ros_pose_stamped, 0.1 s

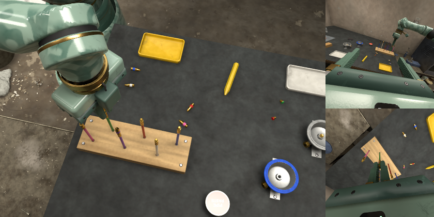R 626 -197 139, 1 0 -100, -29 96 0, 7. L 454 257 240, 66 -74 -10, -74 -67 6, 110. Camera 861 -238 627, -32 24 -92, 60 80 0
right_pose: {position: {x: 0.6263, y: -0.1969, z: 0.1394}, orientation: {x: -0.147, y: 0.989, z: 0.000, w: 0.004}}
right_gripper: {position: 0.0070}
left_pose: {position: {x: 0.4536, y: 0.2571, z: 0.2401}, orientation: {x: 0.684, y: -0.283, z: 0.604, w: 0.294}}
left_gripper: {position: 0.1100}

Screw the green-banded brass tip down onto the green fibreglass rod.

right_pose: {position: {x: 0.6263, y: -0.1976, z: 0.1388}, orientation: {x: 0.122, y: 0.992, z: 0.001, w: 0.004}}
right_gripper: {position: 0.0051}
left_pose: {position: {x: 0.4537, y: 0.2568, z: 0.2402}, orientation: {x: 0.684, y: -0.283, z: 0.604, w: 0.294}}
